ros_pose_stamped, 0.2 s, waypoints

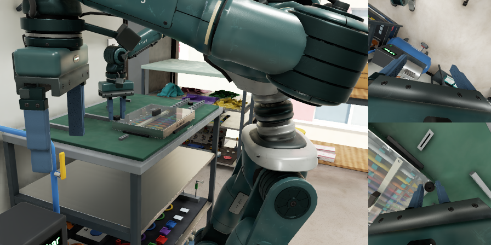R 446 -262 903, 0 0 -100, 84 53 0, 31. L 360 478 1089, 0 0 -100, 0 100 0, 110. Base. Camera 203 885 1251, 1 -95 -30, -100 -2 4
right_pose: {position: {x: 0.4464, y: -0.2623, z: 0.9027}, orientation: {x: -0.482, y: -0.876, z: 0.000, w: 0.001}}
right_gripper: {position: 0.0307}
left_pose: {position: {x: 0.3599, y: 0.4785, z: 1.0889}, orientation: {x: 0.000, y: -1.000, z: 0.000, w: 0.000}}
left_gripper: {position: 0.1100}
base: {forward: 0.0000, left: 0.0000, turn_left: 0.000}

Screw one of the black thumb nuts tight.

right_pose: {position: {x: 0.4464, y: -0.2622, z: 0.9026}, orientation: {x: -0.292, y: -0.957, z: 0.000, w: 0.001}}
left_pose: {position: {x: 0.3600, y: 0.4784, z: 1.0890}, orientation: {x: 0.000, y: -1.000, z: 0.000, w: 0.000}}
